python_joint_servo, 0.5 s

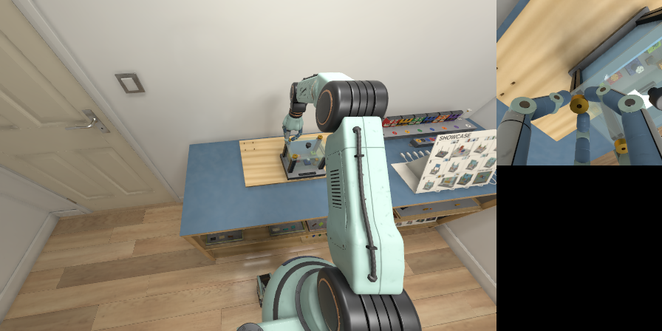R joints 8 49 68 0 59 152, 627 -86 168, 0 0 -100, -94 -34 0, 26, tips 0 -21 146, 20 4 146, -15 15 145. Torso joints 321. Base. Head -7 53. Camera 42 200 764, 60 -8 -80, -13 -99 0
arm.servo_j([0.134, 0.860, 1.178, 0.005, 1.038, 2.661])
arm.gripper.move(0.026)
arm.move_thumb(0.000, -0.021, 0.146)
arm.move_index(0.020, 0.004, 0.146)
arm.move_middle(-0.015, 0.015, 0.145)
torso.move(0.321)
base.move(0.000, 0.000, 0.000)
head.move(-0.130, 0.925)

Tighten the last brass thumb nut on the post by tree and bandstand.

arm.servo_j([0.135, 0.862, 1.174, 0.009, 1.044, 1.745])
arm.gripper.move(0.029)
arm.move_thumb(0.000, -0.022, 0.146)
arm.move_index(0.020, 0.010, 0.147)
arm.move_middle(-0.019, 0.012, 0.146)
